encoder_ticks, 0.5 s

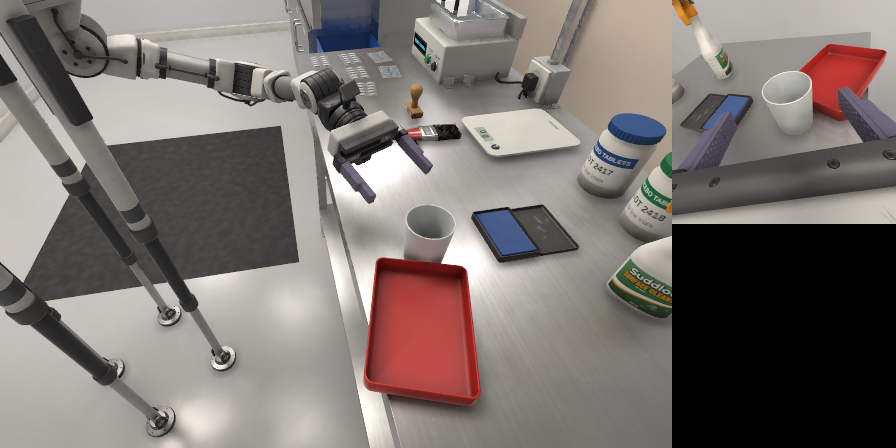R joints 30 66 71 94 123 37 -8, 323 -721 114, -32 -90 -30, -94 34 -1, 110. Torso joints 633. Camera -103 -910 481, 56 42 -71, 57 -82 -3
2388,2795,2851,3114,3451,2468,1955,110,633

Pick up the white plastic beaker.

2477,2792,2861,2976,3423,2395,2009,110,633
